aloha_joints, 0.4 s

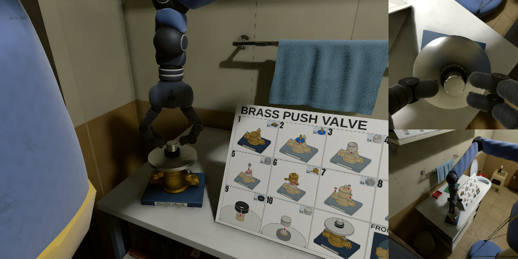R joints 88 21 -109 112 -69 -7 65, 607 15 956, -4 5 -100, -40 91 6, 38, tips 0 -31 159, 15 30 161, -15 29 160. Torso joints 873. Camera 69 -281 1276, 84 36 -42, 37 -93 -4
[1.544, 0.371, -1.909, 1.956, -1.205, -0.117, 1.140, 0.25, 0.000, -0.031, 0.159, 0.015, 0.030, 0.161, -0.015, 0.029, 0.160, 0.873]

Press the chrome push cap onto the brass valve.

[1.628, 0.383, -1.848, 2.042, -1.267, -0.036, 1.221, 0.25, 0.000, -0.031, 0.159, 0.015, 0.030, 0.161, -0.015, 0.030, 0.160, 0.874]
